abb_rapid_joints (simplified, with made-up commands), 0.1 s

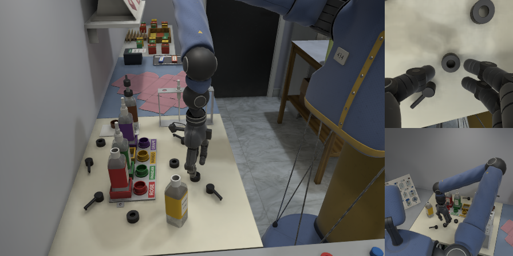R joints 109 20 -122 116 -61 6 -56, 638 -32 66, -1 -2 -100, -52 -85 2, 42, tips 0 -33 177, 15 32 178, -15 32 178. Torso joints 689. Base. Camera 848 684 710, -22 -80 -55, -96 26 0
MoveAbsJ [109.4,19.7,-122.0,116.3,-60.7,6.1,-55.5], v10, fine, tool0;
g_MoveTo 41.8;
Set_thumb [0.0,-32.8,176.7];
Set_index [15.2,31.6,178.1];
Set_middle [-15.2,31.5,178.0];
Set_torso [689.3];
Set_base [0.0,0.0,0.0];

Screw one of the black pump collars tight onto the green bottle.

MoveAbsJ [107.0,19.6,-123.1,115.4,-59.9,3.8,-56.4], v200, fine, tool0;
g_MoveTo 42.2;
Set_thumb [0.0,-32.4,176.4];
Set_index [15.2,31.9,178.2];
Set_middle [-15.2,31.6,177.9];
